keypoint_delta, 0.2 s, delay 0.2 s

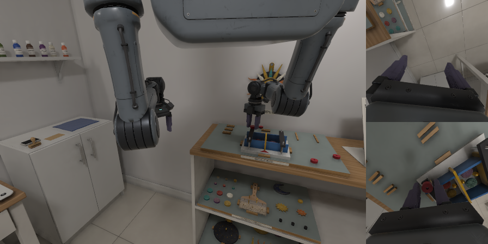R 367 356 909, 0 100 1, 64 0 -77, 35. L -121 307 759, 0 100 0, -82 0 -57, 94. Base. Camera 456, -1 33 94, 100 4 0

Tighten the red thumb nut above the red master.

R500499500518500467484500533 L500500500 B500500500
